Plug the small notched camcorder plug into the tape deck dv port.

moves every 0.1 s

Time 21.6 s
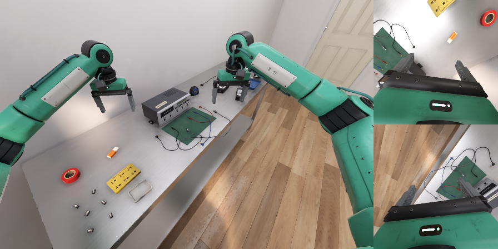C541 R541583382500600499401500490110e607560326 L427587370500600500401500490110e374570304

R500499499 L500499499
R500502499 L500502499
R500508499e498509501 L500508499e501509501
R500516499e498518501 L500516499e502518502
R500522499e498524501 L500522499e502524502
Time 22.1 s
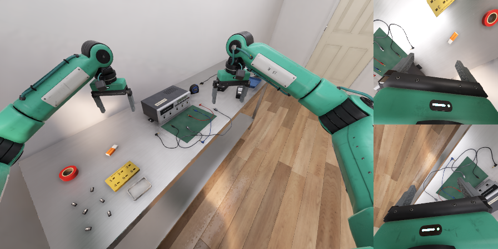C541 R541583383500600499401500490110e607558326 L427587370500600499401500490110e374569304

R500525499e498526501 L501525499e502525501
R500526498e499525500 L500526498e501525500
R500520498e499521501 L500520498e501521501
R500517499e498520501 L500517499e502519502
R500516499e497520502 L500516499e502519502
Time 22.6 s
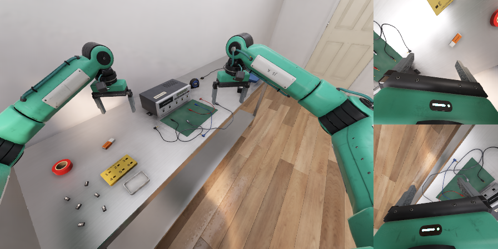C541 R541584382500600499401500490110e607560326 L427589370500600500401500490110e374571303

R500511499e497515502 L500510499e502514502
hold
hold
hold
hold
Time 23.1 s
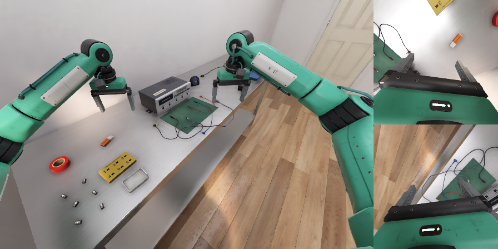C541 R541583382500600499401500490110e607559326 L427587370500600500400500490110e374569304

hold
R506499500 L510501503502498501460e505495504
R513499500e507493495 L522503508504496502460e510489508
R522499500e515486491 L533504512507494502460e513481511
R527499501e517482489 L540505516508493503460e517472513
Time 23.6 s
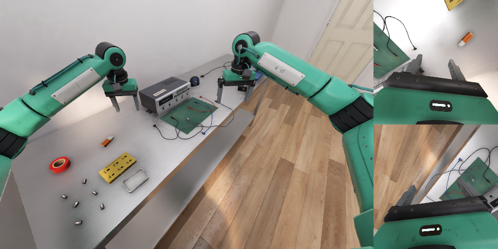C541 R548583383500600499401500490110e611557323 L438590375497600507401498483070e377565306

R529499502e518481487 L544505517509493503470e524470516
R529499502e516487488 L545506518509492503500e531482518
R524499501e511495491 L545507518510492503500e534494520
R518500501 L545508518510492503500
R510499500 L545508517509492502500
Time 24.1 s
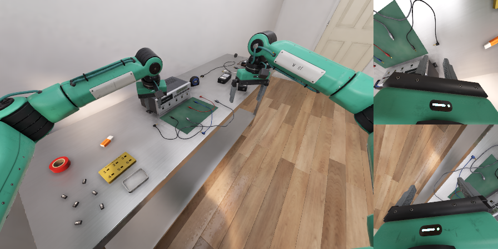C541 R561583384500600499401500490110e620551317 L462594385488597522405496468040e394556316

L544509517509492502500
L543511517510492503500
L544512517510492503500e548501513
L544513517510492503500
L542515516510492503500
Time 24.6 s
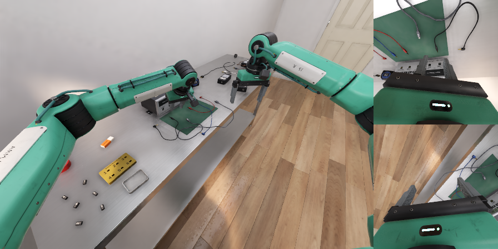C541 R561584384500600499401500490110e620551317 L486602396478591535412497453040e418558324

L538519514509492503500
L531520512508493503500
L520518508507495502500
L510516503505496501500
L503510500
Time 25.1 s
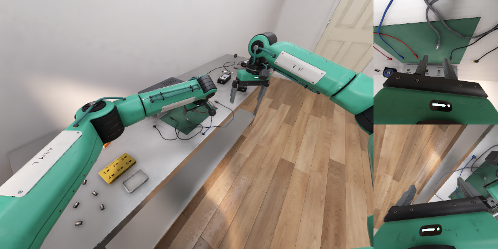C541 R560584384500600499401500490110e620551317 L499612401470585543418500443040e437563325

L500504500
L499500499501500500500
hold
hold
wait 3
R498498498 L498499498
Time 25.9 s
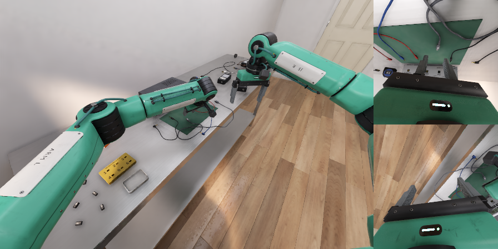C541 R561584384500600499401500490110e620551317 L499612401470585543418500443040e438564325

hold
hold
hold
L499509498500500500485e503504500
L499519497500499500500e502508499
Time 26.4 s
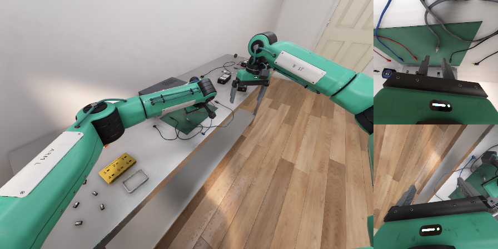C541 R560584384500600499401500490110e620551317 L499614401470585543418500443032e437564325

L498523497
L498521497
L499513498
L500505499
hold
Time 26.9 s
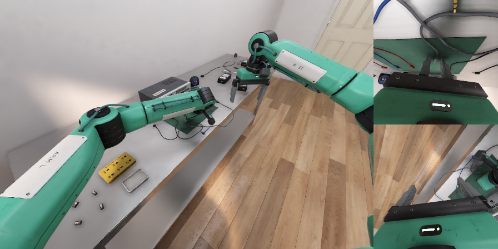C541 R560583384500600499401500490110e620551317 L499622400470585543418500442025e438568325

hold
hold
L499499498500500499475
hold
hold
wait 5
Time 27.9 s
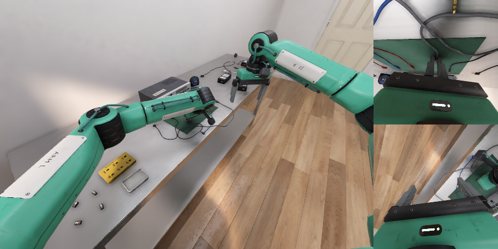C541 R560583384500600499401500490110e620551317 L499622400470585543418500442009e437569325

L497491501500497500500
L493483504500494500500
L485480513500492500500
L476484521500490500500
L470490525500489500500
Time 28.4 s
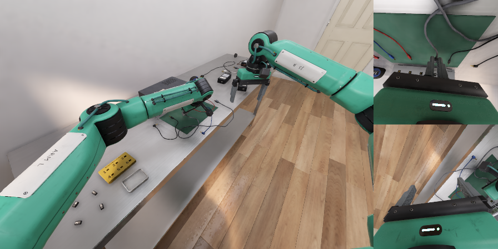C541 R560583384500600499401500490110e620551317 L492616406465586538426500433009e439565325

L469495526500489500500
L470497523500491500500
L474498518501493500500
L480499513501496501500
L487499508
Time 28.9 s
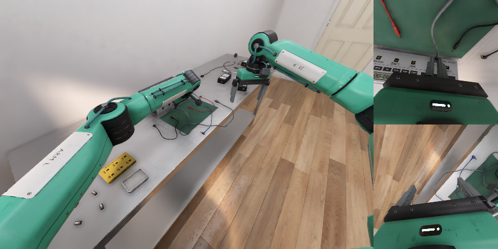C541 R560583384500600499401500490110e620551317 L479615417460586532437500423009e445564324

L493499503
L497498500
L499499499
hold
hold
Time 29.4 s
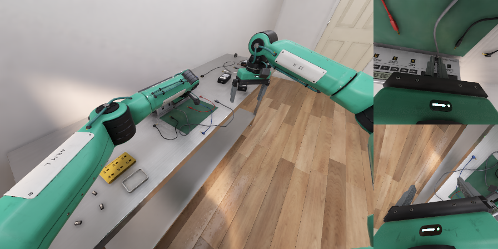C541 R560583384500600499401500490110e620551317 L477615420459585533437499422009e446564324

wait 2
L498498499
L499498501
L499499502
L498499501
L497499500
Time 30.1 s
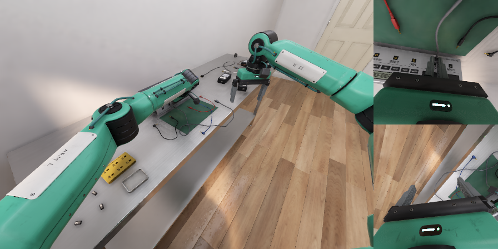C541 R560583384500600499401500490110e620551317 L476615421459585533437499422009e448564324

L496499500
L496499500
L495499501
L494499502
L492499503501500501500
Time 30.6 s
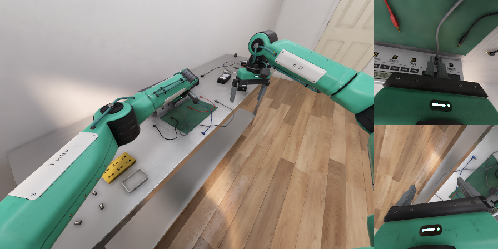C541 R560583384500600499401500490110e619551317 L475615422460586532437499423009e449564324

L491499504
L489499504
L490499504502500501500
R498499499 L490500504
hold
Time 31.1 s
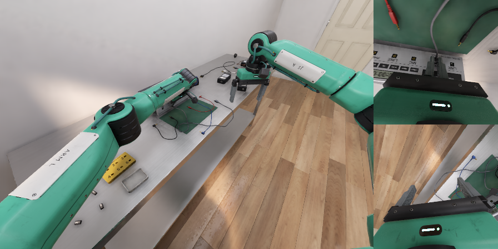C541 R560583384500600499401500490110e619551318 L474615423459585532437499423009e450564324

hold
hold
L495500500
L497500498501500500500
L498499497500500500500
hold
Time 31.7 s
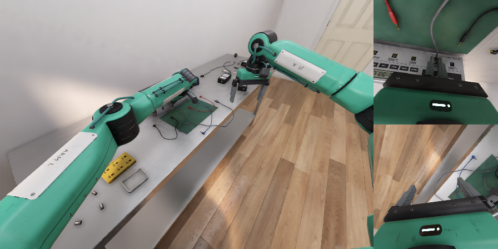C541 R560583384500600499401500490110e620551317 L475614423460585533436500423009e449564324

L498499497500499500500
R499498499
hold
hold
hold
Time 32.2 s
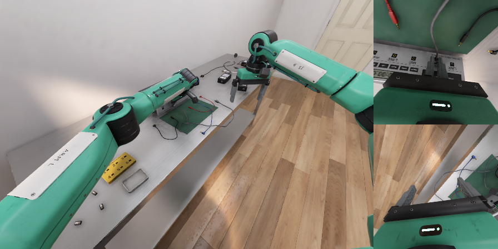C541 R560583384500600499401500490110e620551317 L475614423459585533437500422009e449564324

L498500497500500500519
R499499498
L499499497
hold
hold
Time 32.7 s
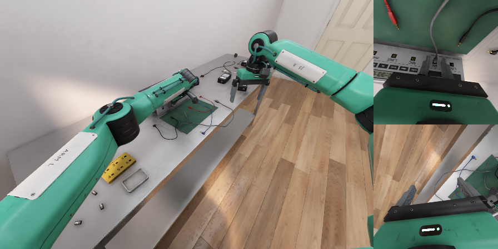C541 R560583384500600499401500490110e620551317 L475615422459585533437500422028e449564324

hold
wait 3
L498499497
hold
hold
hold
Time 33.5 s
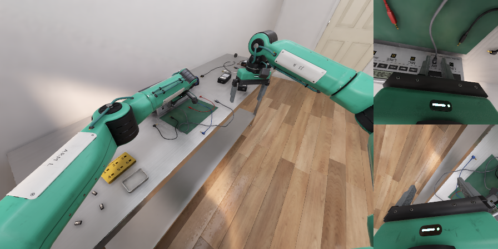C541 R560583384500600499401500490110e620551317 L474615422459585533437500422028e448564324

L504489494
L509478490
L513467487
L515460485
L515458485
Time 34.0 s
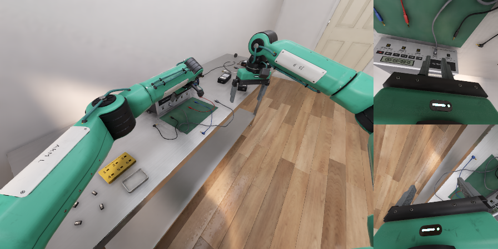C541 R560583384500600499401500490110e620551317 L481599417459585533437500423028e447558324

L513461486
L510470489e510483498
L506481493e510487498
L502490496
L500496497
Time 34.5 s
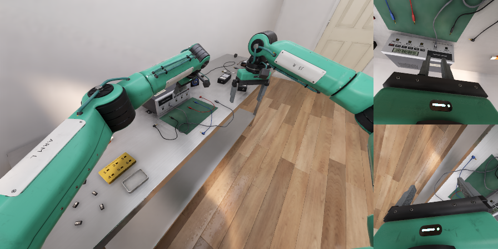C541 R560583384500600499401500490110e620551317 L485589414459585533437499422028e448551324

hold
L499499499
hold
L499499498
hold
hold
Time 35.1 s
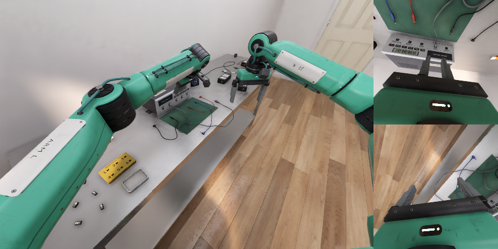C541 R560583384500600499401500490110e620551317 L485588414459585533437499422028e448551324

hold
hold
hold
hold
hold
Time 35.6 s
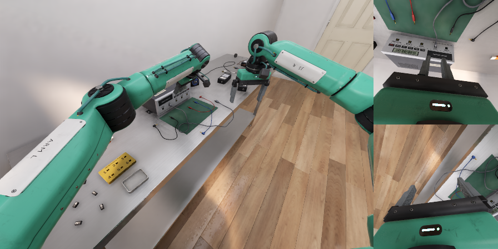C541 R560583384500600499401500490110e620551317 L485589414459585533437499422028e448551324

done
